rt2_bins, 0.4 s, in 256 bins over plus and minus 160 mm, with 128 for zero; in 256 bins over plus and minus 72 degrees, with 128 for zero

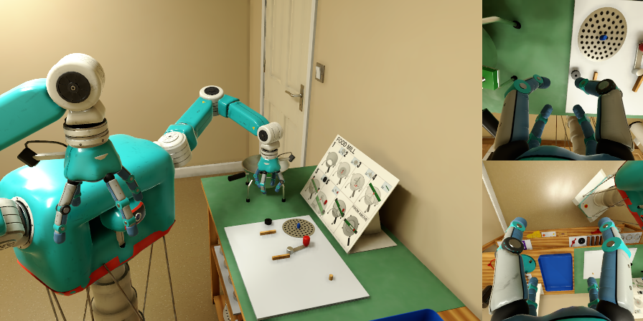R 411 -236 497, 0 0 -100, 0 100 0, 126, tips 0 -73 123, 72 0 123, 0 72 123, -72 0 123. L 257 540 147, 0 0 -100, 99 12 0, 53, tips 0 33 123, 33 0 123, 0 -33 123, -33 0 123. Base. Camera 892 -527 830, -53 74 -42, 82 58 0

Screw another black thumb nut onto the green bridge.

0 128 128 128 128 128 128 0 128 128 128 128 128 128 128 128 128 128 128 128 143 106 69 128 128 164 149 128 128 128 128 128 128 128 128 128 128 128 128 128 128 128
